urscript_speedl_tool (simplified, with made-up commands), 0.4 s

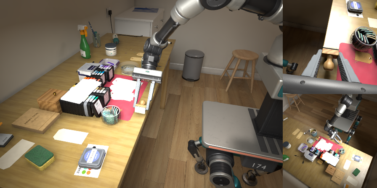R 9 508 682, -18 75 -64, -97 -4 23, 45. Camera 542, 1 55 84, 100 -2 0

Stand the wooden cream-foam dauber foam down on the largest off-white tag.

speedl(in_tool([-0.048, 0.062, -0.121, -0.01, -0.73, -0.68]), a=5)
rq_move(185)
